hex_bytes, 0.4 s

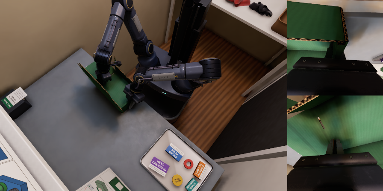R -239 931 517, -17 98 -7, 47 2 -88, 9. L -80 926 357, -31 88 -36, 70 -5 -72, 14. Base. Camera 947, 0 91 41, 100 0 0

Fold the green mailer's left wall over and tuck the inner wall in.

800800800800800800EA77E87EC7E388380B7B3ED3800800800
